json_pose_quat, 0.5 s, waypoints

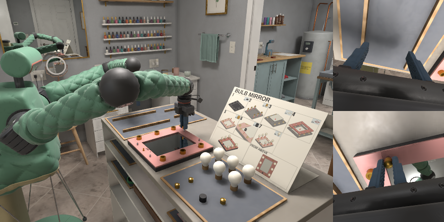R 792 -263 56, 0 0 -100, 18 -98 0, 17. L 609 7 132, 0 0 -100, 18 -98 0, 78. Base. Camera 308 -1269 552, 34 87 -35, 93 -37 -2
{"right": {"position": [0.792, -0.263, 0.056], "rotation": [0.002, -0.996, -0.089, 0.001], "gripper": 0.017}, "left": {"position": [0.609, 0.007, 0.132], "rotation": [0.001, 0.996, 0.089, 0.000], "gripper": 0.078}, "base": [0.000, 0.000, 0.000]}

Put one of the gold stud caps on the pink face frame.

{"right": {"position": [0.792, -0.264, 0.044], "rotation": [0.001, -0.996, -0.089, 0.001], "gripper": 0.009}, "left": {"position": [0.610, 0.008, 0.132], "rotation": [0.000, 0.996, 0.090, 0.000]}}
